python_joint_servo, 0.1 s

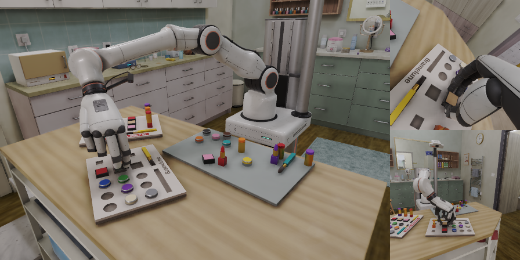R joints 16 53 48 10 93 -117, 779 -71 49, -2 0 -100, 41 91 0, 29, tips 21 41 176, 34 91 178, 9 91 178, -14 61 79, -31 60 72. Torso joints 423. Base. Camera 1120 524 421, -69 -60 -40, -65 76 -3
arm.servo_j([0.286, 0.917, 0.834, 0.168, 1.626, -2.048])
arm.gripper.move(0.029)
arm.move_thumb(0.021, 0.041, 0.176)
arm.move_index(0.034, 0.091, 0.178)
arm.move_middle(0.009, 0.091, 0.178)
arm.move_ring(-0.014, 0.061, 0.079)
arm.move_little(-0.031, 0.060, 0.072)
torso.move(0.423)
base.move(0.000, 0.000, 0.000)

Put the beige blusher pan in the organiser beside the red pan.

arm.servo_j([0.286, 0.924, 0.827, 0.171, 1.615, -2.046])
arm.gripper.move(0.015)
arm.move_thumb(0.022, 0.052, 0.173)
arm.move_index(0.033, 0.086, 0.177)
arm.move_middle(0.008, 0.085, 0.176)
arm.move_ring(-0.015, 0.061, 0.080)
arm.move_little(-0.030, 0.059, 0.072)
